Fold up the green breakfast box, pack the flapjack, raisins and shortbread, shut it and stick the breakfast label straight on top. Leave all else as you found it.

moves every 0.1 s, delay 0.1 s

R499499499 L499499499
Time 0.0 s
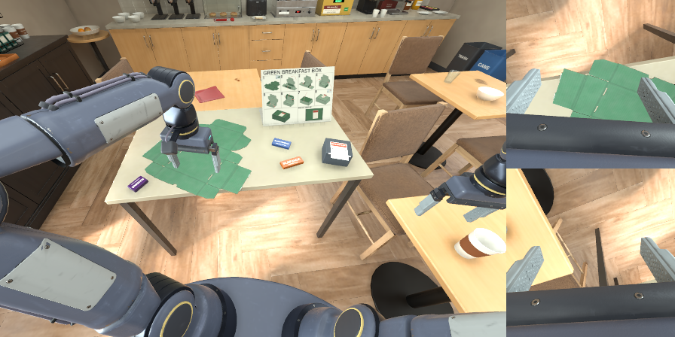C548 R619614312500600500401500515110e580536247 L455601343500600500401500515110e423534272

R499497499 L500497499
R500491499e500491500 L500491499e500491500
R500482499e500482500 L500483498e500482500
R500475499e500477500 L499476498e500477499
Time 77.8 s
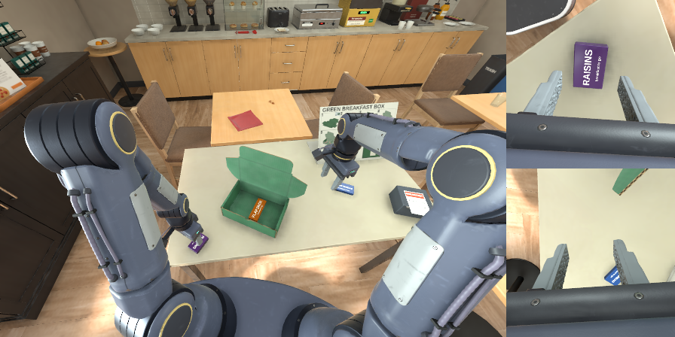C548 R564634355499600500469500595050e561539283 L439675321500600500414500551063e440541302

R545533522500516500500
R542536525501517500500
R540537527501518499500
R537537530501517499500
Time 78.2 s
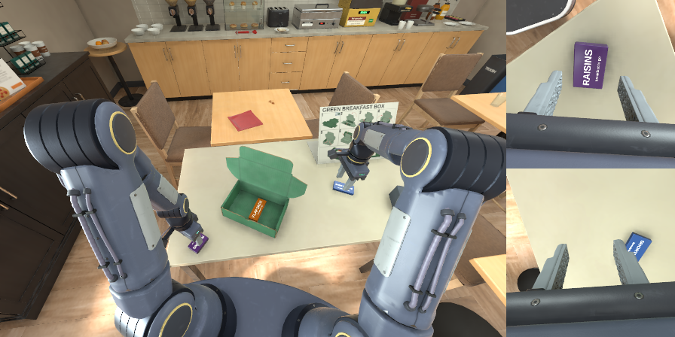C548 R583648365500600500493500600050e565548297 L439675321500600500414500551063e440541302

R535539533501517500500
R531538535501517500500
R528537537501517500500
R523531536501515500500
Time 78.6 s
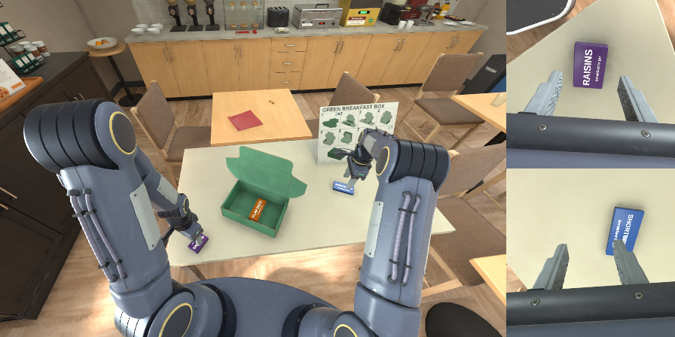C548 R597664379500600500519500598050e570567313 L439675321500600500414500551063e439541302

R519527535500514500500
R513520528501511500500
R506511515
hold
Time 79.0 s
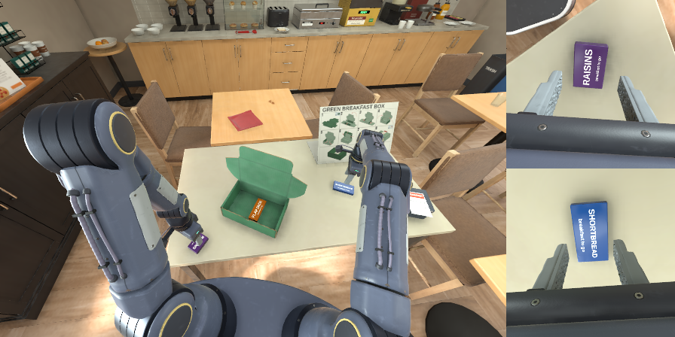C549 R605676392499600500536501593050e575591323 L439675321500600500414500551063e439541302

R499498500
hold
hold
hold
R498499499
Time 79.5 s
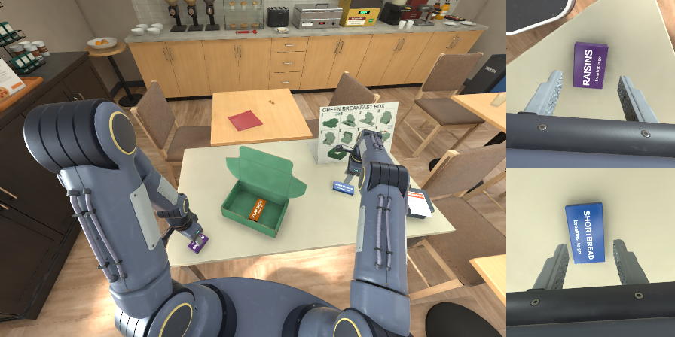C548 R605676393500600500536500593050e575593324 L439675321500600500414500551063e440541302

hold
hold
hold
L501513501
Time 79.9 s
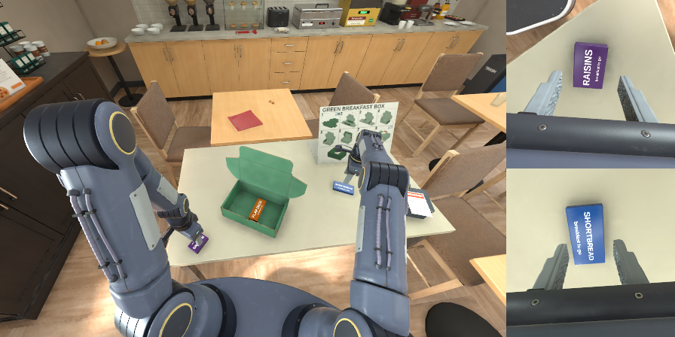C548 R605675393500600500536500593050e575593324 L439675321500600500414500551063e440541302

L503527503
L504533504
L504531504
L502525501
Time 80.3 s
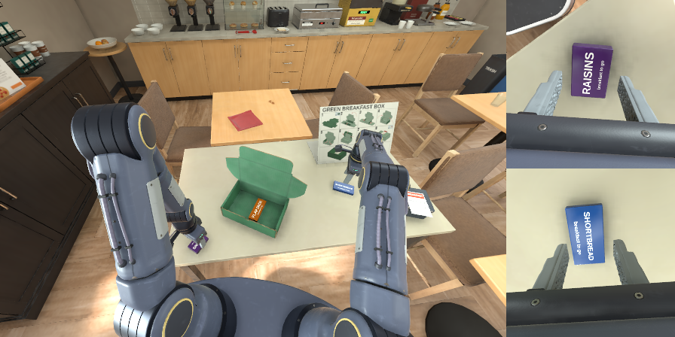C549 R605676393500600500536500593050e575593324 L440686322500600499414500551063e441548313

L500519500
L500509499
hold
hold
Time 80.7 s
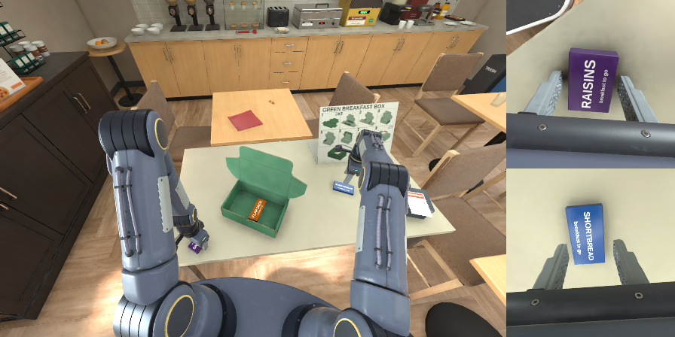C548 R605675393500600500536500593050e575593324 L441693323500600500414500551063e441556322

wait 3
L499500499
hold
L499499499
hold
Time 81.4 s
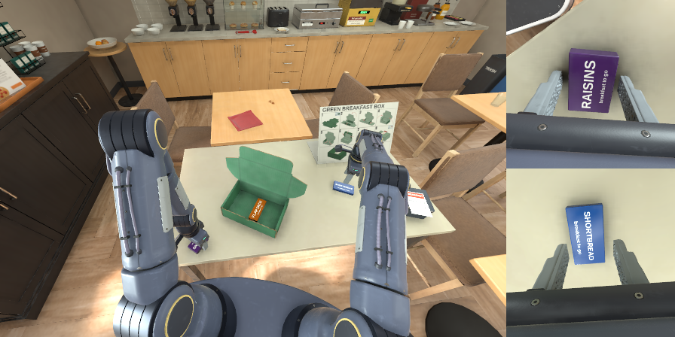C548 R605676393500600500536500593050e575593324 L441693323500600500414500551063e440556322

hold
hold
L500500499500500500497
hold
hold
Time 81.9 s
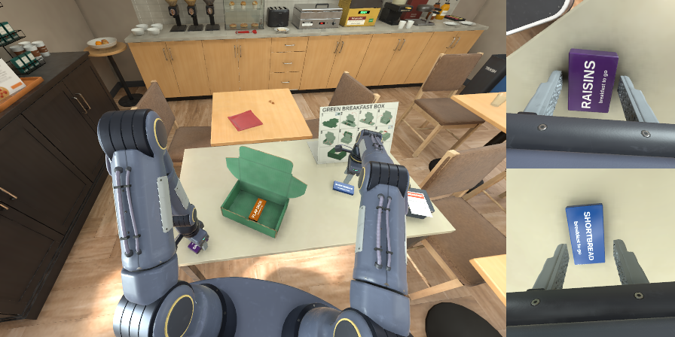C548 R605676393500600500536500593050e575593324 L441693323500600500414500551062e440556322

L500499500501500500497
hold
L499499499500500500497
hold
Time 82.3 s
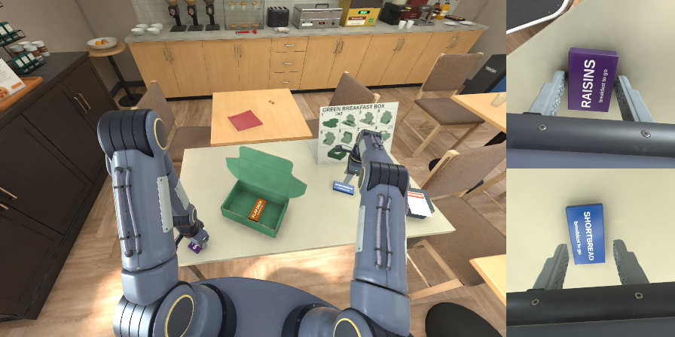C548 R605676393500600500536500593050e575593324 L441693323500600500414500551054e440556322

L500500499500500500497
hold
L500500499500500500497
hold
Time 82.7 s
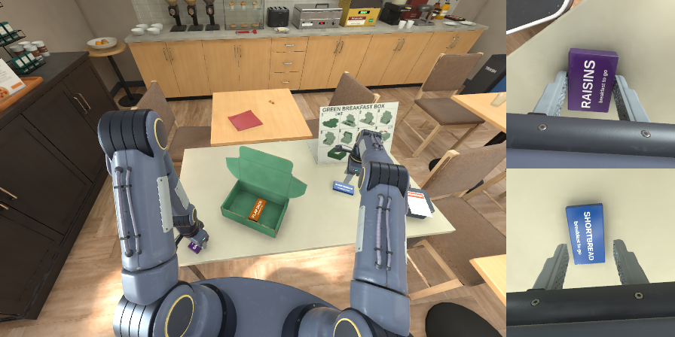C548 R605676393500600500536500593050e575593324 L441693323500600500414500551048e440556322

L500499499500500500497
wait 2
L499497499
L500493499
L500484499
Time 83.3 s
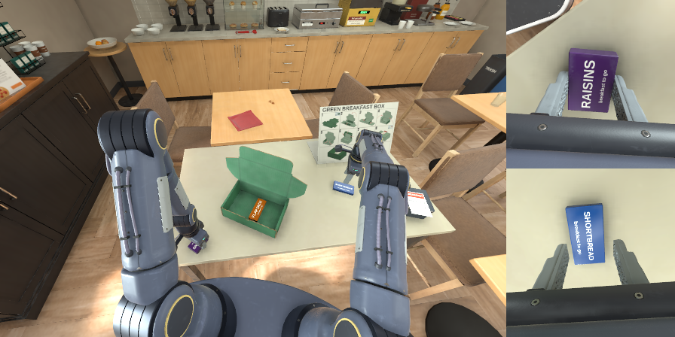C548 R605676393500600500536500593050e575593324 L440692323500600500414500551047e440555321

L500474499
L500465499
L500458500
L506456505
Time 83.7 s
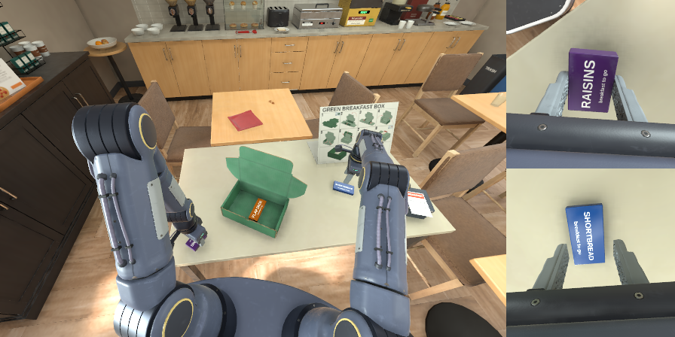C548 R605676393500600500536500593050e575593324 L441682323500600500414500551047e441546311

L517459514500499500500
L527466524500498500500
L533474531500497500500
L536485533500497500500
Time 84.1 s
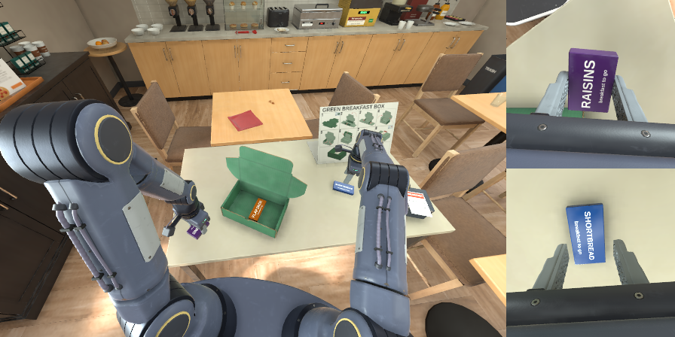C548 R605675393500600500536500593050e575593324 L447665329500600500413500549047e444536294

L538494535500497500500
L539501536500498500500
L539506536500498500500e534515526
L538509534500497500500
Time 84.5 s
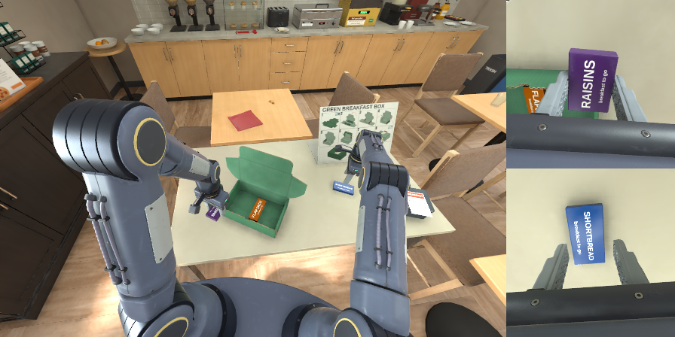C548 R605676393500600500536500593050e575593324 L463662344499600500411500546047e454539299

L538510534
L538510535501498499500
L537507535501497499500
L530504527
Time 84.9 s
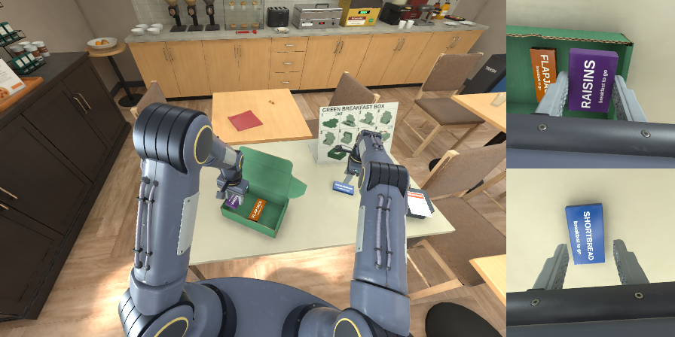C548 R604676393500600500536500593050e575593324 L479666358499600500410499543047e467547309

L514501512
hold
L498499499
hold
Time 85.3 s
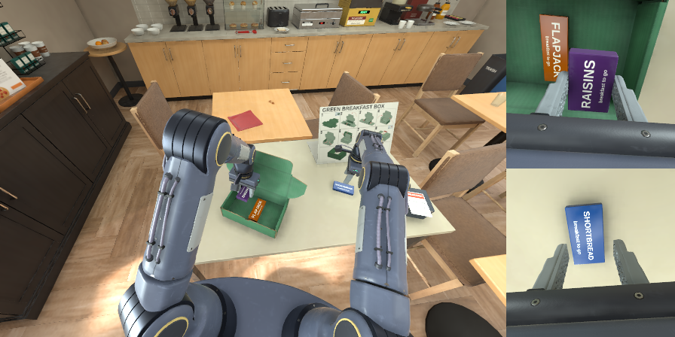C549 R604676393500600500536500593050e575593324 L487668366500600500409500541047e472552313

R499499499 L499507499
L499519499
L499530499
L499533500
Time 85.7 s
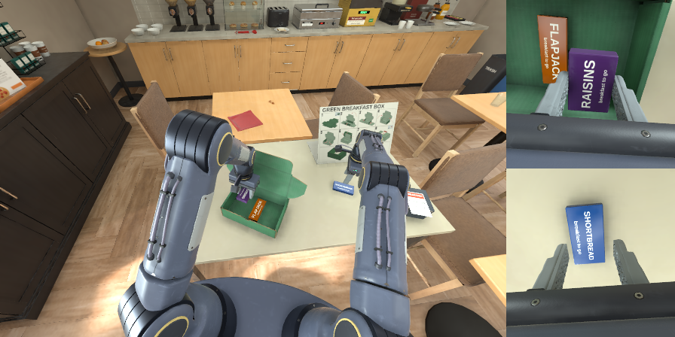C548 R604676393500600500536500593050e575593324 L487671366500600500409500541047e473554315

L499534499
L499533499
L499529499
L500521499
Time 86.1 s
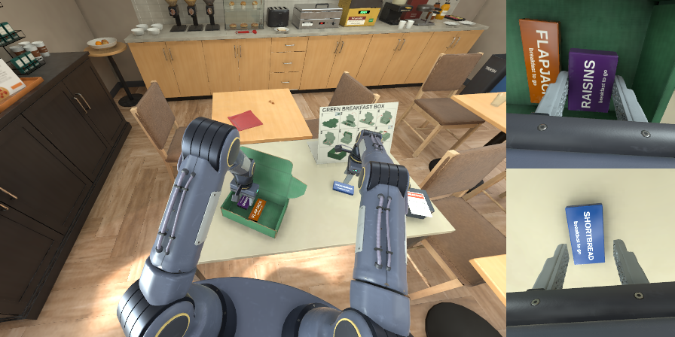C548 R604676393500600500536500593050e575593324 L486686366500600500409500541047e475562322

L499511499
L499505499
hold
hold
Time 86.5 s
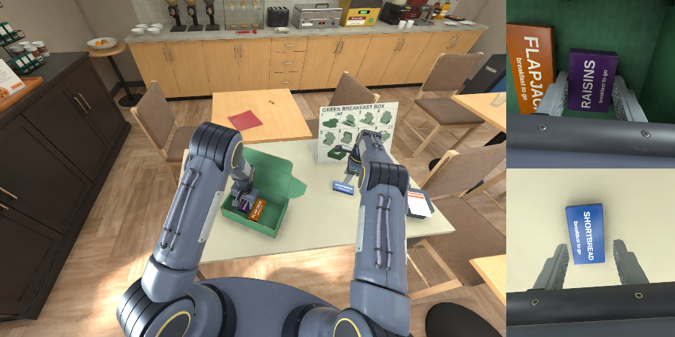C549 R604676393500600500536500593050e575593324 L486692366500600500409500541047e476567325

R500504498500500499516 L500498499500500500509
R501510497
R501513496 L500498500
R502512496 L499498500
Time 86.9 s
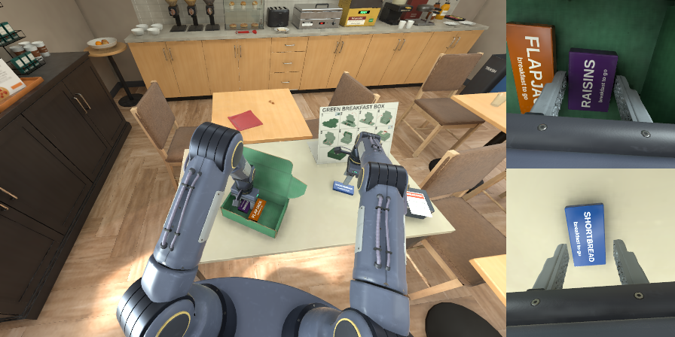C548 R605679392500600500536500593050e575594324 L487692366500600500409500541056e476567325

R501512497 L499496499
R501512497 L499493499
R501512497 L500484499
R501512496 L499475499
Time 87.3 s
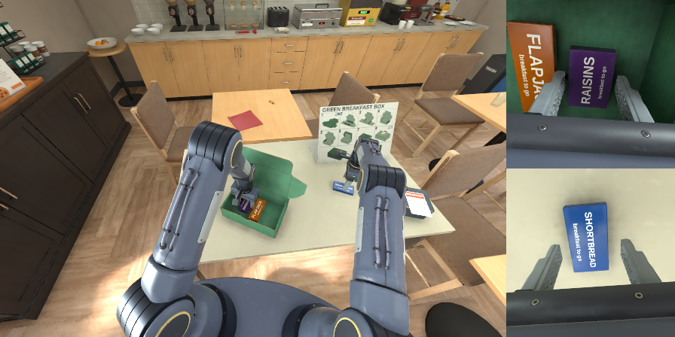C549 R606684391500600500536500593066e575596324 L486690366500600500409500541056e476566325

R501512496 L499467499e498481484
R501512497 L499461499
R501513498 L500459499
R500514499 L497460497500499500500
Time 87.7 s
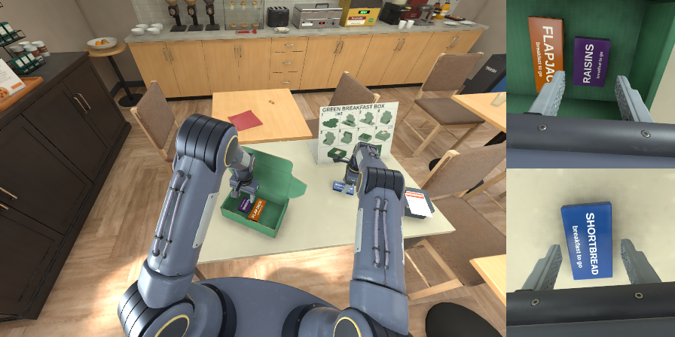C548 R607690390500600500536500593066e576599325 L486675366500600500409500541056e475557318

R499509499 L487460488503497499500
L476459479506495498500
L469458474508494498500
L468458473508494498500
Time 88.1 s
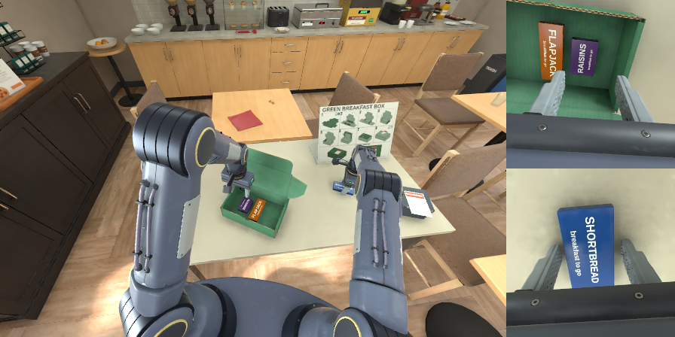C549 R607693390500600500536500593066e577602325 L480658360502600506407499536056e467545306

L468458473507494498500
L469458473507494498500
L469458473507494498500
L469459474507494499500
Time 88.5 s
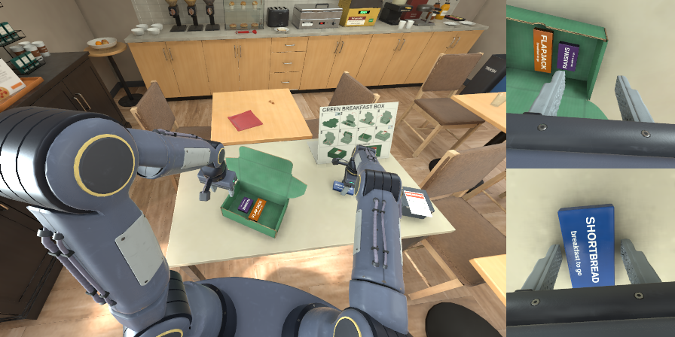C548 R607693391500600500536500593066e577602325 L467640349504598518404499528056e450533284

L472463476506495499500
L475468478505495499500
L475468479505495499500e413534474
L472463478507494499500e422542469
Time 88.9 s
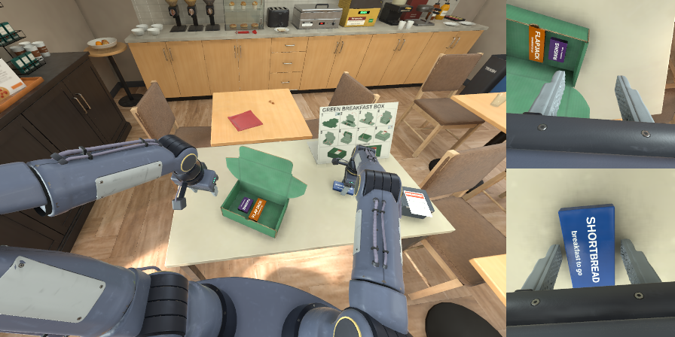C548 R607693391500600500536500593066e577602325 L456626339505596526402500521056e418535265

L472463479507494499500e444538469
L483477487504496500500
hold
hold
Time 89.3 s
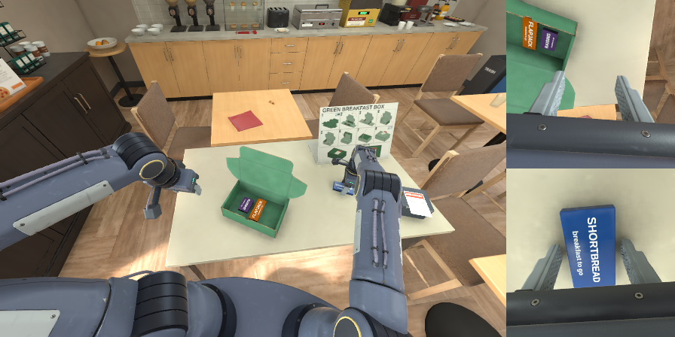C548 R607693391500600500536500593066e577602326 L448615333505594534401500515056e394550254

hold
L499499498
hold
R500498499
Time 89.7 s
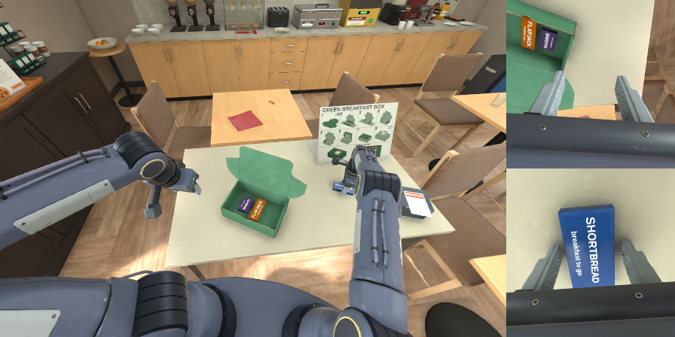C548 R607693391500600500536500593066e577602325 L448615333505594534401500515056e394550254

hold
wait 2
R500499498500500500497
hold
R500499499 L500499499
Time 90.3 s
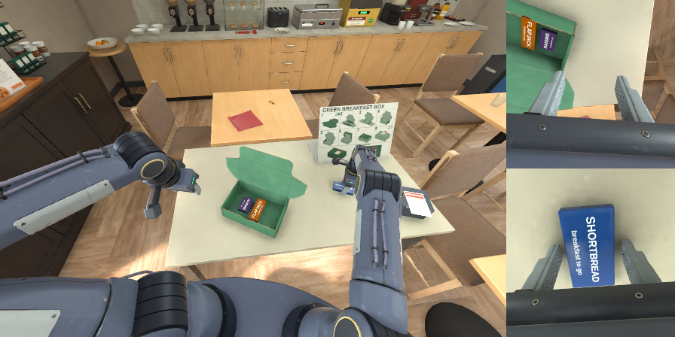C548 R607693391500600500536500593066e577602325 L448615333504594534401500515056e394550254

R500500499500500501497
R500500499
R500499499500500500497
hold
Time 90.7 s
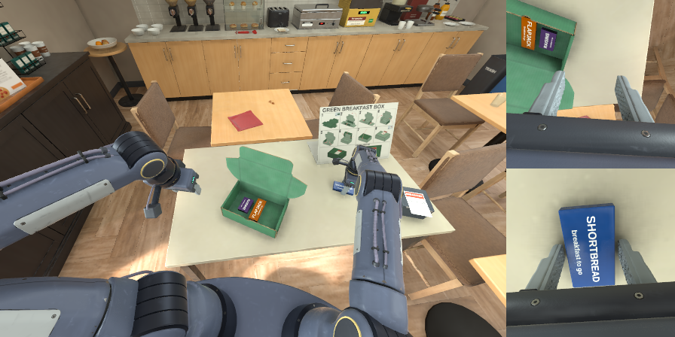C548 R607693391500600500536500593060e577603325 L448615333504594534401500515056e394550254

R500499499500500500497
hold
R500499499500500500497
hold
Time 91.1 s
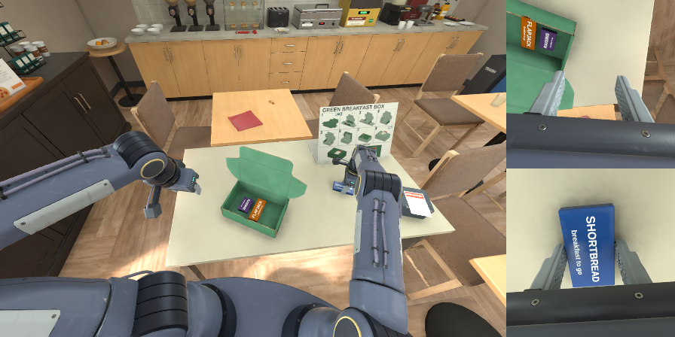C548 R607693391500600500536500593054e577603325 L448615333504594534401500515056e394550254

R500499499500500500497
hold
hold
R500497499
R500493499
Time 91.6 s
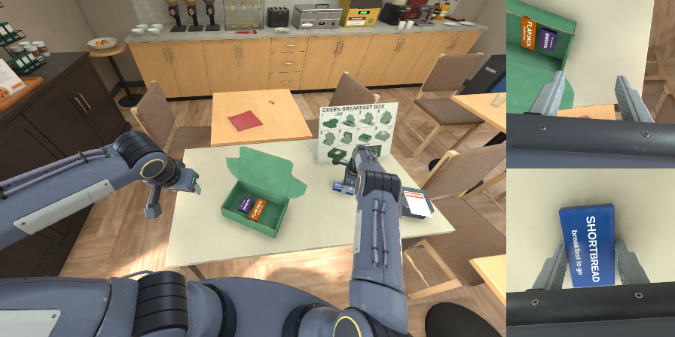C548 R607693391500600500536500593051e577603325 L448615333504594534401499515056e394550254

R499485499
R499476499
R500467499
R500458499
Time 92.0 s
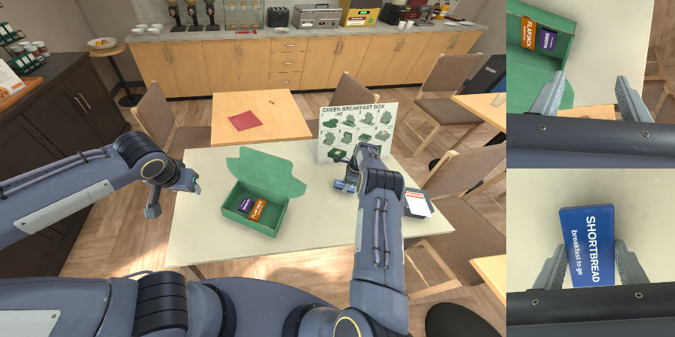C548 R607688391500600500536500593051e577599325 L448615333504594534401499515056e394550254

R500458492500497500500
R499472474500491500500
R498484459500486500500
R488484453500483500500
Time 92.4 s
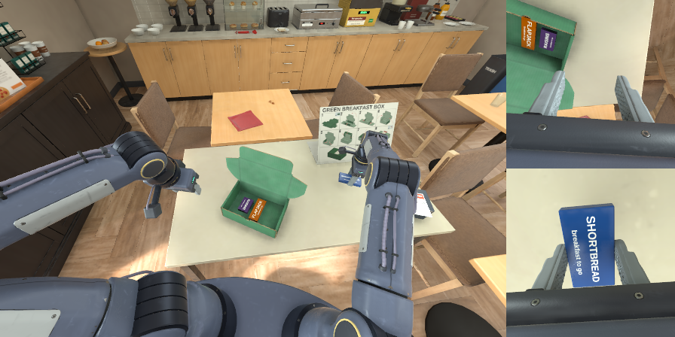C548 R607673386500600500531500595051e576584320 L448615333504594534401500515056e394550254

R476479452500481500500
R464476455499480500500
R458475459499480500500
R454475464499480500500
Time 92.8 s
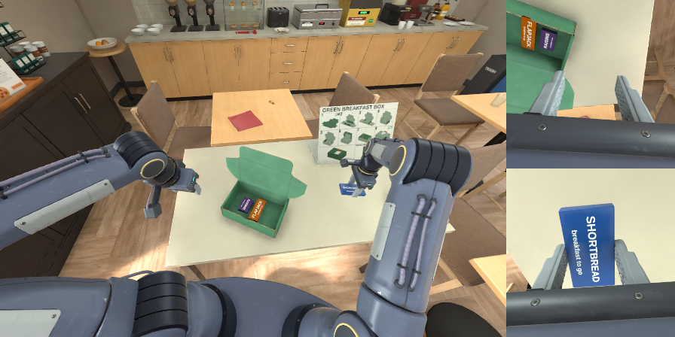C548 R598665367500600501504499600051e573561308 L448615333504594534401499515056e394550254

R450475466499479500500
R448477470499479500500
R447479473500479500500
R445481477500480500500
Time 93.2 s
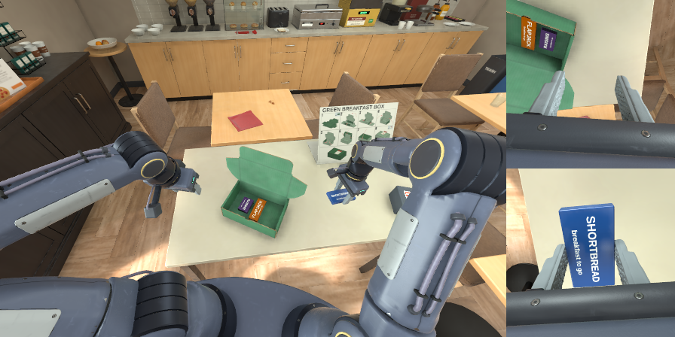C548 R578655353500600500474500597051e566546294 L448615333504594534401499515056e394550254

R441483479499479500500
R441487484499480500500
R439491487499480501500
R439499492499480501500
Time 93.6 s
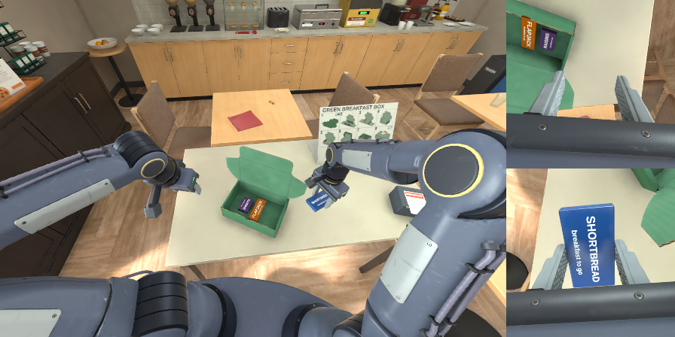C548 R553648345501600501446500584051e559539285 L448615333504594534401499515056e395550255

R440507498500480500500
R443517506500479500500
R449527514500479501500
R461538521500480501500
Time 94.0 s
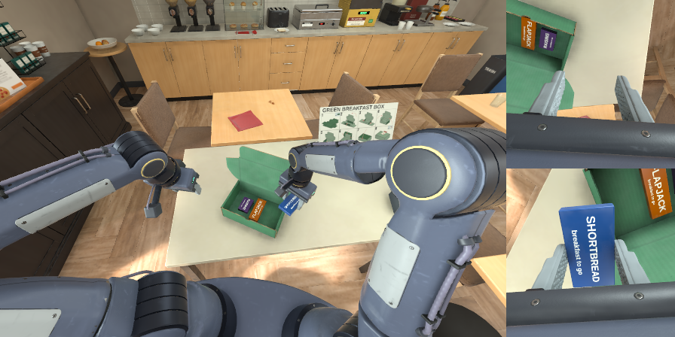C548 R528651344501600500424501564051e549541289 L448615333504594534401500514056e395550255

R471546526500480501500
R484535520500485500500
R495515509
hold
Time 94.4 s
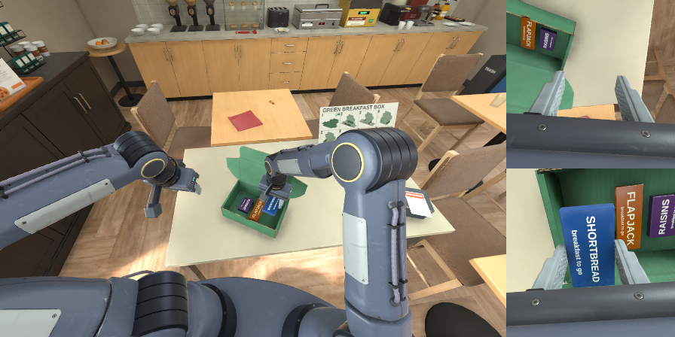C548 R515667353501600499409501542051e540553304 L448615333505594534401500515056e395550254

R502499499
R502500499501500501500
R501500499
R501503499
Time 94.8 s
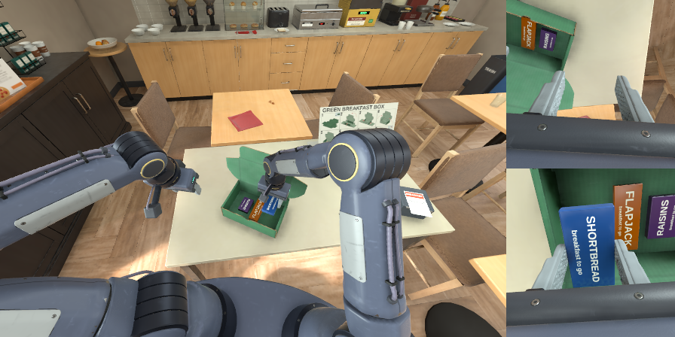C548 R515668354500600500409500541051e540553305 L448615333505594534401500515056e395550254

R501514499
R501527499
R501533499
R501533500
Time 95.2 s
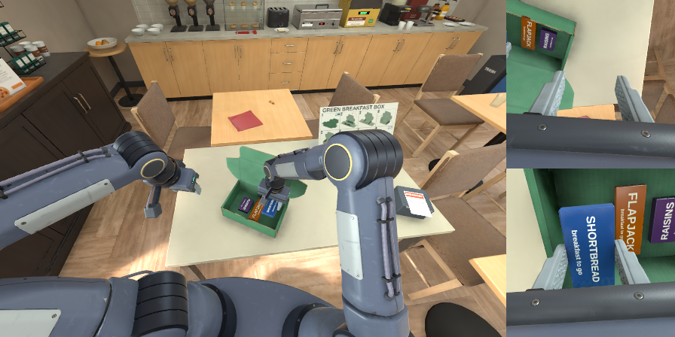C548 R515674354500600500409500541051e539556308 L448615333505594534401500515056e395550254

R501533499
R501530499
R501523499
R500515499
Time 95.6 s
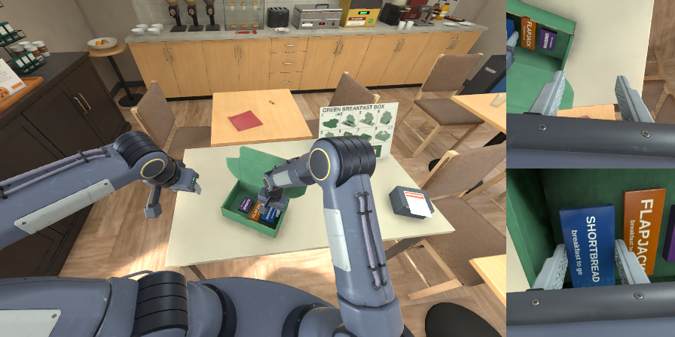C548 R515688354500600500409500541051e536565314 L448615333505594534401500515056e395550254

R500507499
hold
hold
hold
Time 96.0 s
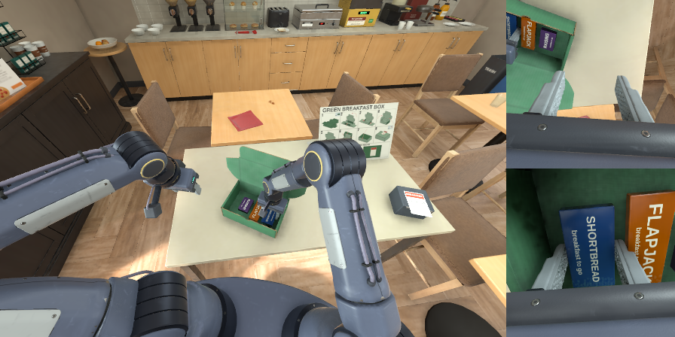C548 R515692354500600500409500541051e535568316 L448615333505594534401500515056e395550254

hold
hold
R501500499
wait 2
R501499499500500500509 L500494511493492493524
L500489524486484486500
R501498500 L500487531483481483500
L500487530483481484500
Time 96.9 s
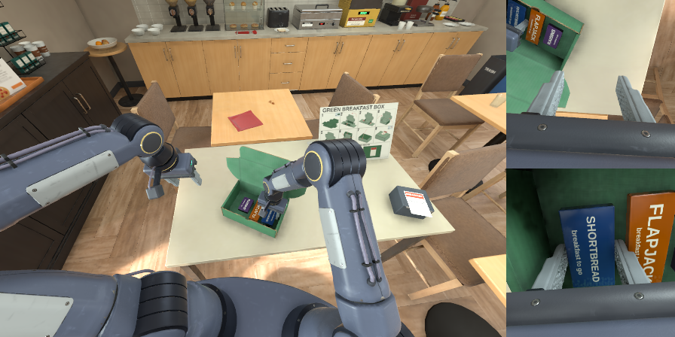C548 R515692354500600500409500541051e535568316 L448612340513597522401513499066e401545258

R501496499 L499485528484481484500
R501494498 L500484528486482485500e585476538
R501487499 L501484529486483485500
R500479499 L501486531485482483500
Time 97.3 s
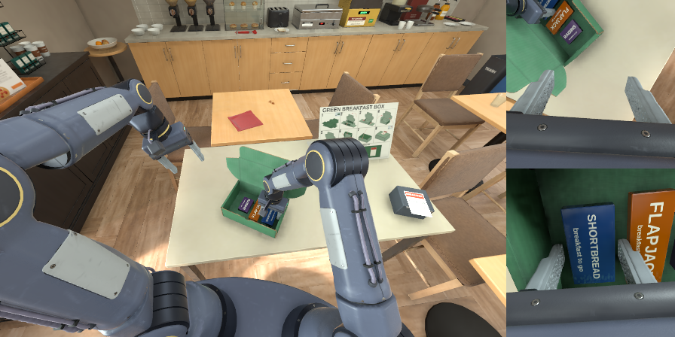C548 R515690354500600500409500541060e535567315 L446606352531595505410531468080e431532270

R499469499 L501485533484481482500
R500462499 L500485531484481483500
R500458499 L501488522488486488500
R501459498 L501494509494494494500
